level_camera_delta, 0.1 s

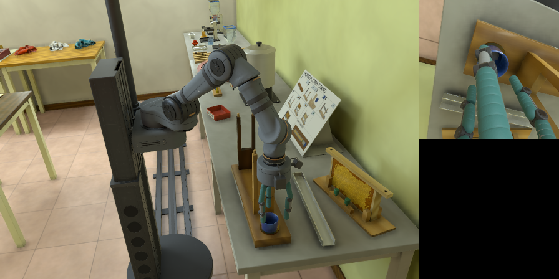R 151 762 856, 0 100 -1, -93 0 38, 72. Base. Camera 865, -3 49 87, 100 7 0

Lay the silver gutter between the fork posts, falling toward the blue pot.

R535491503501492500507 B500500500
